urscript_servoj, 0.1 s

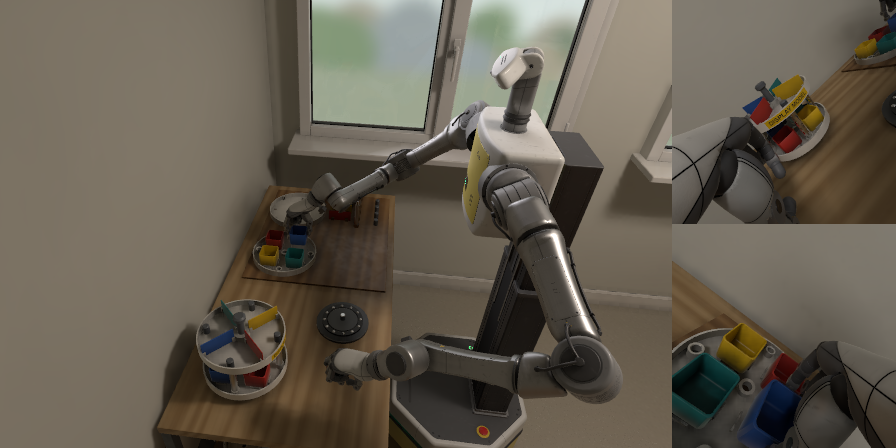R joints 32 33 -50 93 15 -68 57, 678 -177 92, 0 0 -100, 100 0 0, 38, tips 12 13 134, 17 86 135, 7 49 68, -11 47 60. L joints -27 74 -13 121 26 -19 36, 441 477 150, 20 -5 -98, -94 27 -21, 12, tips 16 -31 122, 18 -72 124, 7 -47 80, -11 -43 71. Torso joints 807. Base. Camera 394 1145 1129, 9 -80 -59, -99 -12 2
servoj([0.5669, 0.5706, -0.8661, 1.6315, 0.2643, -1.1806, 1.0027]) # right
rq_move(162) # right
set_thumb([0.012, 0.013, 0.134]) # right
set_index([0.017, 0.086, 0.135]) # right
set_middle([0.007, 0.049, 0.068]) # right
set_ring([-0.011, 0.047, 0.060]) # right
servoj([-0.4715, 1.2871, -0.2224, 2.1076, 0.4585, -0.3371, 0.6328]) # left
rq_move(225) # left
set_thumb([0.016, -0.031, 0.122]) # left
set_index([0.018, -0.072, 0.124]) # left
set_middle([0.007, -0.047, 0.080]) # left
set_ring([-0.011, -0.043, 0.071]) # left
set_torso([0.807])
set_base([0.000, 0.000, 0.0000])

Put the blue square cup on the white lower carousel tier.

servoj([0.5456, 0.5549, -0.8736, 1.5900, 0.2299, -1.1322, 1.0082]) # right
rq_move(199) # right
set_thumb([0.013, 0.028, 0.132]) # right
set_index([0.018, 0.073, 0.134]) # right
set_ring([-0.011, 0.046, 0.061]) # right
servoj([-0.4714, 1.2876, -0.2228, 2.1071, 0.4592, -0.3360, 0.6327]) # left
rq_move(226) # left
set_thumb([0.016, -0.030, 0.122]) # left
set_middle([0.006, -0.048, 0.080]) # left
set_base([0.000, 0.000, 0.0002])
